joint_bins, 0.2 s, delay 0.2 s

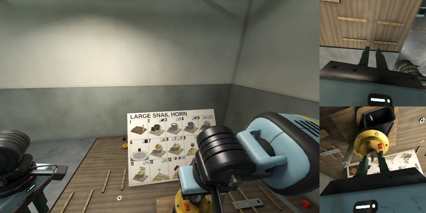R joints 134 34 -92 126 -93 87 -93, 434 -99 132, 30 3 -95, -9 100 0, 28. L joints 135 71 -98 127 -82 93 -34, 397 318 102, 0 1 -100, -100 1 0, 20. Torso joints 378. Base. Camera 218 0 471, 94 0 -34, 0 -100 0

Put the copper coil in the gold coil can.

128 128 128 128 128 128 128 88 128 128 128 128 128 128 128 46 128 128 128 128
